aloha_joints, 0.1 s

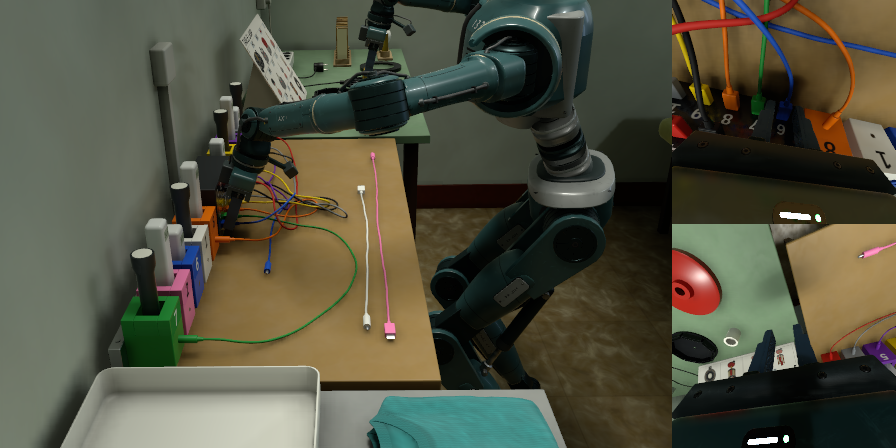R joints 87 74 -77 116 87 -90 33, 433 -330 180, 22 3 -98, -15 99 0, 26. L joints 90 56 -108 88 74 -59 54, 562 357 39, 33 8 -94, -25 97 0, 26. Torso joints 315. Base. Camera 24 1534 638, 24 -87 -43, -97 -25 -2
[1.573, 0.976, -1.879, 1.540, 1.289, -1.035, 0.938, 0.23, 1.523, 1.285, -1.337, 2.021, 1.516, -1.562, 0.580, 0.24, 0.315, 0.000, 0.000, 0.000]

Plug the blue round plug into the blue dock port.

[1.607, 1.008, -1.865, 1.597, 1.292, -1.081, 0.949, 0.23, 1.523, 1.286, -1.337, 2.022, 1.516, -1.562, 0.581, 0.24, 0.315, 0.000, 0.000, 0.000]
